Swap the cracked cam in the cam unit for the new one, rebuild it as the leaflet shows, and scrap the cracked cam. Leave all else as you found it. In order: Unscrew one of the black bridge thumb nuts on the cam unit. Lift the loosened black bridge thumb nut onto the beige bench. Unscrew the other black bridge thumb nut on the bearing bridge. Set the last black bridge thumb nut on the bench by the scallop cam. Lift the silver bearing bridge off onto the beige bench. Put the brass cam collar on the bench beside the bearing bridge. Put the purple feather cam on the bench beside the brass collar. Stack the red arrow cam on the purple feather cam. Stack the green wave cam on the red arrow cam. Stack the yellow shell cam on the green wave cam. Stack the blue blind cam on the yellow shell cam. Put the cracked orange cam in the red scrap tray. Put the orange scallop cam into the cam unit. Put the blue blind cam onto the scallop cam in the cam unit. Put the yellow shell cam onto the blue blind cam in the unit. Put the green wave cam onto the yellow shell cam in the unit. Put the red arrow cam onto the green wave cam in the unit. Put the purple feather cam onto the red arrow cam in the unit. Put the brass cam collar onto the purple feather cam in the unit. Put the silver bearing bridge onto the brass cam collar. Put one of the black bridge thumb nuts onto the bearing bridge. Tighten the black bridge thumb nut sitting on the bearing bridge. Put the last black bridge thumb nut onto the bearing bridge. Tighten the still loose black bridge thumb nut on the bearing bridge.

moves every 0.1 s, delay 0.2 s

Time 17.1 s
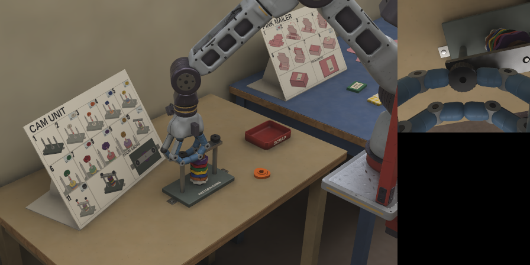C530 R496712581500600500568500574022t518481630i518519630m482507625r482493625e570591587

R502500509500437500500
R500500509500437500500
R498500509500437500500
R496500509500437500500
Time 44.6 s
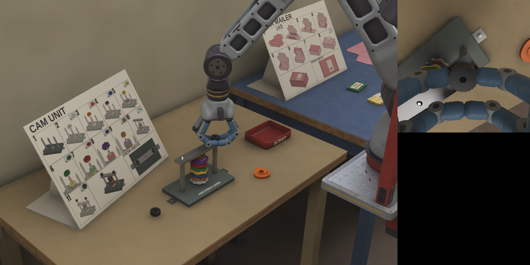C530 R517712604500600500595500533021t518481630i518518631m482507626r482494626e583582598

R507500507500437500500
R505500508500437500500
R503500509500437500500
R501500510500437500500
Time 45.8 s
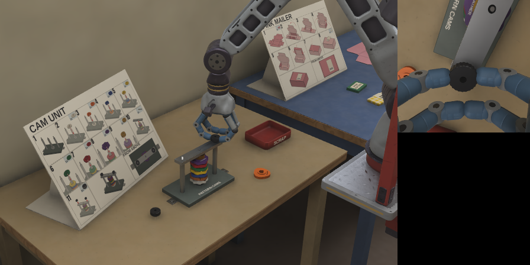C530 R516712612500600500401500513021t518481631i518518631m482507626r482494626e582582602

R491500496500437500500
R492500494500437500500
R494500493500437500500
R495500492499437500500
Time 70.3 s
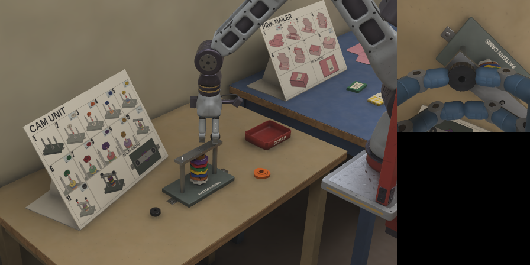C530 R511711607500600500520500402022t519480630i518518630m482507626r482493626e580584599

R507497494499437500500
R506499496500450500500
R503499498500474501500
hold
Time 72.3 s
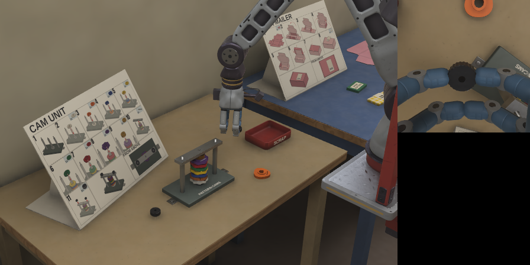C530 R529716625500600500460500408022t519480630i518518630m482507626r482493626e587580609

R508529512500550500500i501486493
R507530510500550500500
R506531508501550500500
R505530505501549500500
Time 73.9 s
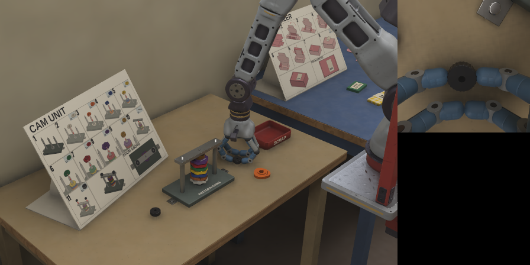C530 R534743632500600500403500525027t519477630i518520631m482508626r482492626e571594619

Rt500498500i500505499m500513503r500487503
Ri500503500m500511503r500489503
Ri500501500
hold
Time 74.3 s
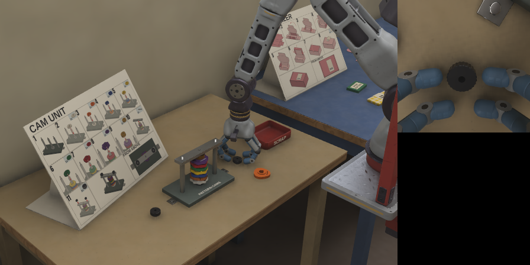C530 R534743632500600500403500525038t519473630i518527630m482523629r482477629e571594619

hold
Rr500499500
Rm500501500
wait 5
R501501500
hold
hold
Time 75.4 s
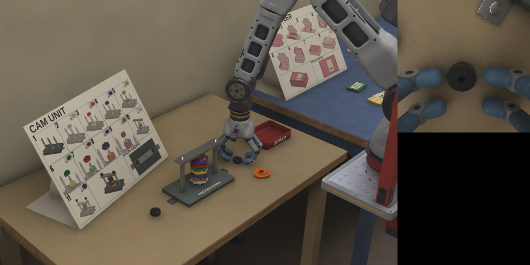C530 R534743632500600500403500525038t519473630i518527630m482527630r482473630e571594619

hold
R500489500
R499477499500501500500t500498500i500501500m500501500r500498500
R497465497500505500500
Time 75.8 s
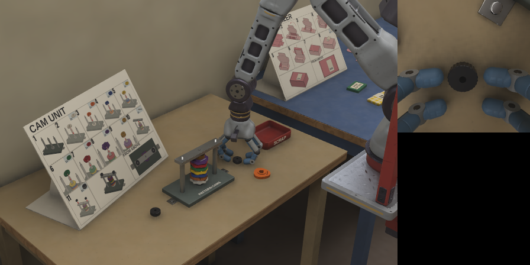C530 R534740632500600500403500525038t519473630i518527630m482527630r482473630e572594618

R494459493500509500500
R488454485500512500500m500501500
R481455478500513500500
R475461470500513500500
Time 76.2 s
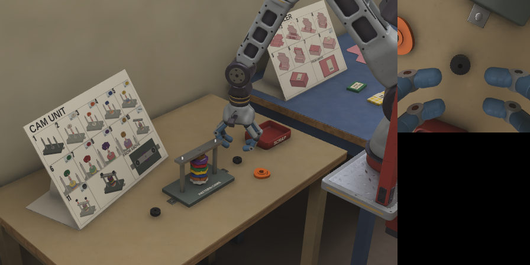C530 R532726629500600500407500536041t519471630i518528630m482528631r482471630e582584613

R471468465500513500500
R468476461500513499500
R466482460500514500500
R464489458499514500500
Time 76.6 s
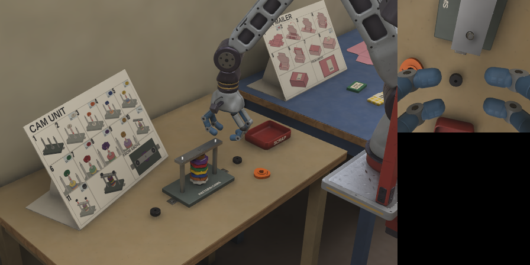C530 R519711613500600501416500555041t519471630i518528630m482528631r482471630e585581603

R465495459499513500500
R471503466500511500500
R480509475500508500500
R489514487
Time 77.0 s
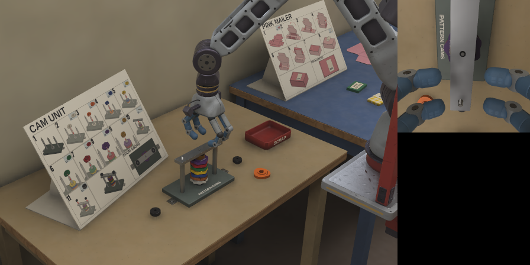C530 R506709598500600501427500569041t519471630i518528630m482528631r482471630e578585595

R496516495
R500513500
R500509500
R500504500500501501500
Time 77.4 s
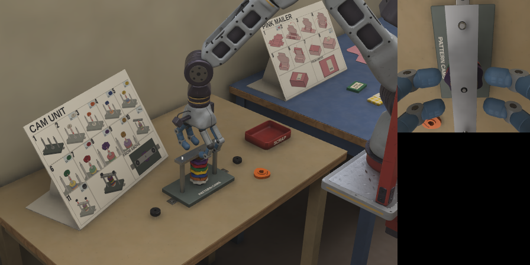C530 R504715596501600500428500570041t519471630i518528630m482528631r482471630e573588594

hold
hold
Rt500502500i500499500m500498500r500502500
Rt500506500i500495500m500495500r500505500
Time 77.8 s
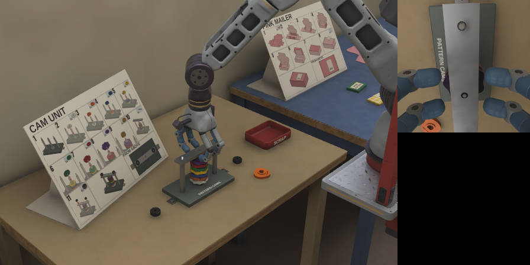C530 R504716596500600500429500571041t519472630i518528630m482528631r482472630e573588594

Rt500509500i500492500m500492500r500508500
Rt500511500i500489500m500489500r500510500
Ri500489500m500489500r500512500
Rt500498500i500501500m500501500r500505500
Rt499497498i500496497m500496497r500503497
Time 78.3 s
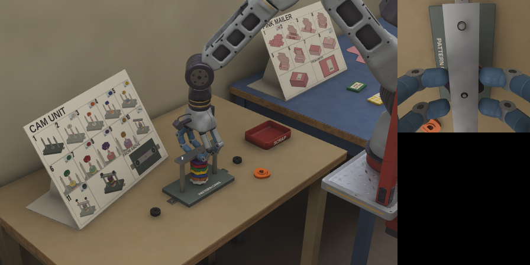C530 R504716596500600500429500570024t519480631i518521631m482521631r482480631e573588594

Rt499502496i500489493m500488493r500510493
Rt500508495i500482490m500481490r500517490
Rt500509496i500482491m500481490r500518490
Rm500483491
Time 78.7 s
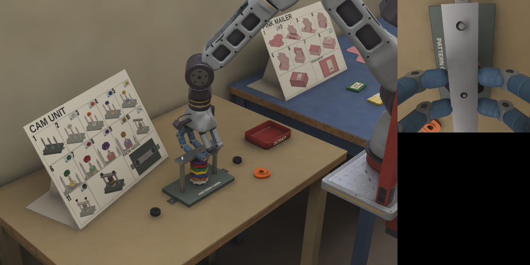C530 R504716596500600500429500571023t518480629i518518629m482519630r482481630e573589594

Ri500484492
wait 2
R501495500
R501491500
R500485500
R500482497
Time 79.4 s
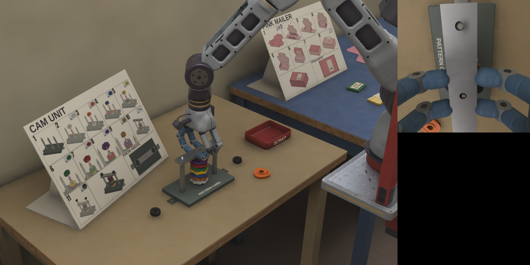C530 R504715596500600500429500571022t518480629i518518629m482519630r482481630e574588594

R497481486
R494484472
R491491458
R490500449
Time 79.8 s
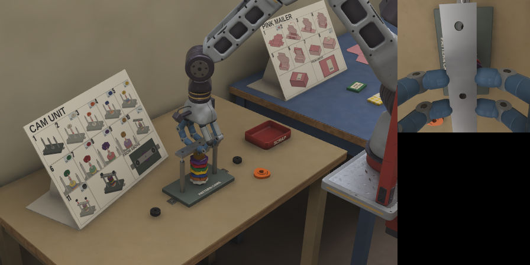C530 R503707590500600500429500571022t518480629i518518629m482518629r482481630e577586591

R489513447
R490522450
R491533457
R493540463499499500500
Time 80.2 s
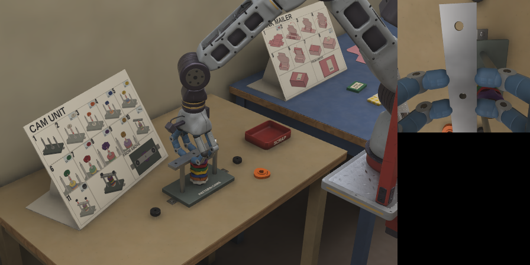C530 R499711570500600501429499571022t518480629i518518629m482518629r482481630e572590581

R495548473
R496551480
R498549488
R499542494
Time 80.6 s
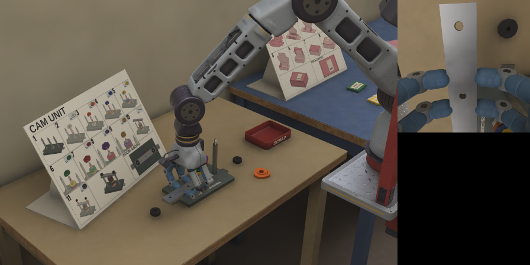C530 R496730557500600500429500570022t518480629i518518629m482518629r482481630e562602573

R499528499
R500516500t500506497i500488494m500487494r500514493
R500506500t500502499i500496498m500495498r500505498
R500503500t500499500i500500501m500499500r500501500
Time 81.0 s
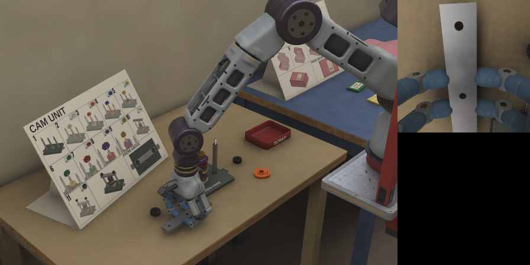C530 R496743556500600500429500570022t518480629i518518629m482518629r482481630e557610571

R500500500i500501500m500501500r500499500
Rt500499500
Ri500500499m500501499
Rt500497499i500502499m500502499r500498499
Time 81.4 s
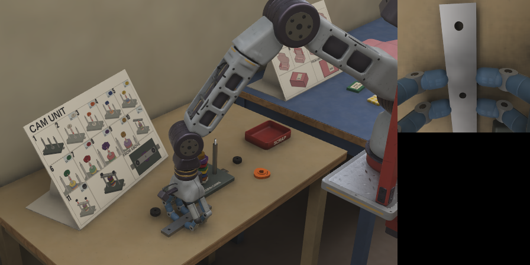C530 R496744556500600500429500570026t518478629i518520630m482520630r482479630e556610571

Rt500495501i500506500m500506500r500495500
Ri500507500m500506500r500494500
Rt500498501i500505501m500504501r500496501
Rr500499501
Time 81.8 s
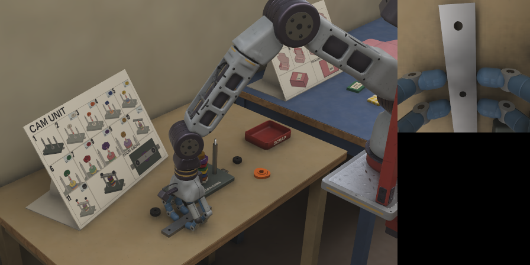C530 R496744556500600500428500570035t518473630i518524630m482525630r482475630e556610571

hold
Rm500501500r500499500
Rt501499500i500502500m500502500r500498500
hold
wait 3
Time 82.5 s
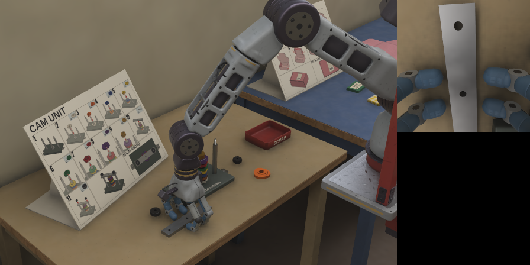C530 R496744556500600500428500570040t519472630i518528630m482528630r482472631e556610571

R500493500r500499500
R500484500t500499500i500501500
R500472501m500501500
R501464504
R502457509
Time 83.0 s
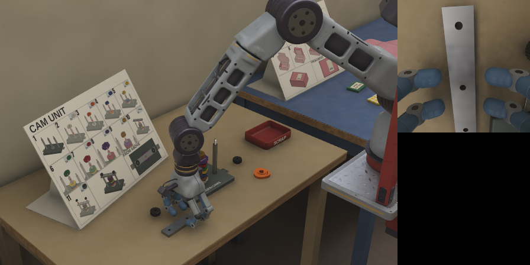C530 R496738556500600500428500570042t519471630i518529630m482528630r482471631e559606572

R504455514
R506457522
R507461528
R509468535
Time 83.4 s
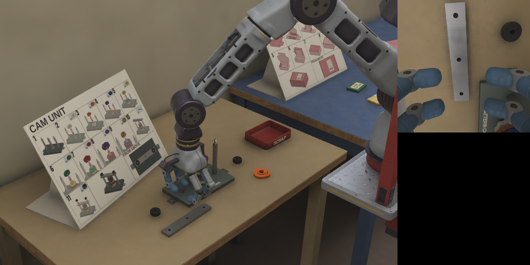C530 R498718563500600500428500570042t519471630i518529630m482529630r482471631e568595577

R510474540
R512482545
R512490547
R513498547
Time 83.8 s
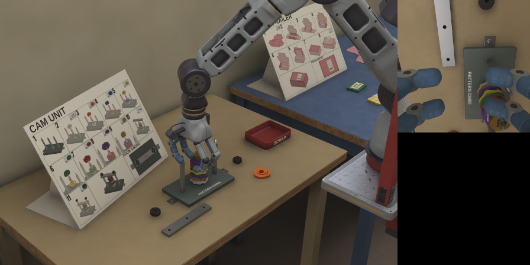C530 R502708578500600500428500570042t519471630i518529630m482529630r482471631e575587585

R512504545
R510509537
R507515527
R503519514
